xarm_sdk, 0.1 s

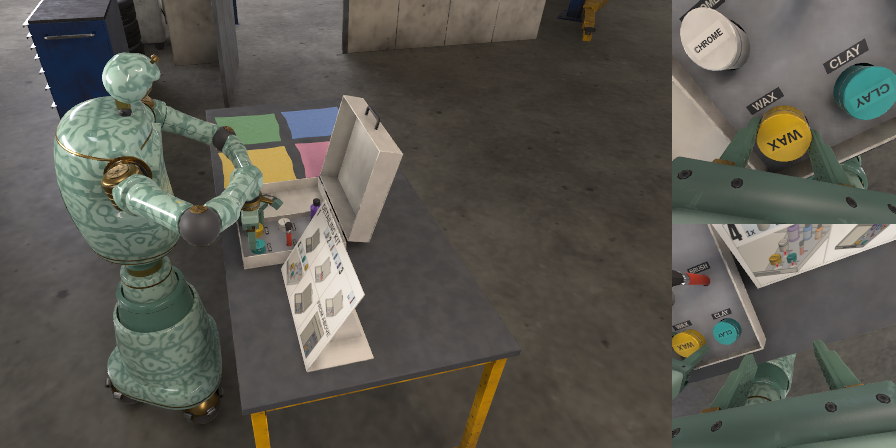R 376 -241 181, -1 0 -100, -9 -100 0, 69. L 400 -28 47, 0 0 -100, -70 -71 0, 57. Base. Camera 316 -1451 1160, 20 76 -61, 97 -25 1
right.set_servo_cartesian([376.2, -240.9, 181.4, 179.9, 0.5, -4.9])
right.set_gripper_position(536)
left.set_servo_cartesian([399.6, -28.0, 47.0, 179.9, 0.0, -44.5])
left.set_gripper_position(441)
base.move(0.0, 0.0, 0.0)

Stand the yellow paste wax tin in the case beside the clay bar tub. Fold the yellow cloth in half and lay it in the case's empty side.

left.set_servo_cartesian([399.9, -28.1, 46.5, 179.9, 0.0, -45.0])
left.set_gripper_position(533)
base.move(0.0, 0.1, 0.0)
